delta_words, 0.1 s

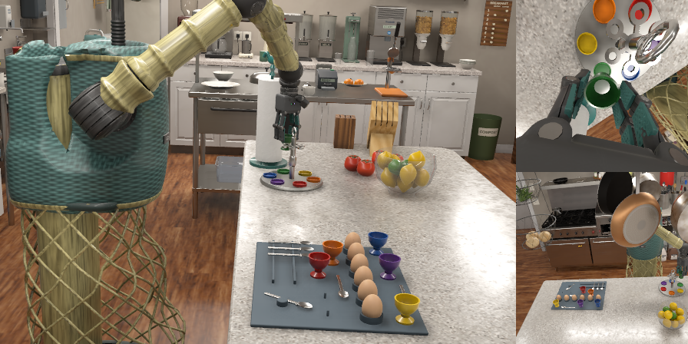R 122 508 2250, -1 100 0, -84 -1 -55, 48. Base. Camera 665, 1 28 96, 100 -4 0

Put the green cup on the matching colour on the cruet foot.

R down 41 tipaway 0 close 9 B500500500
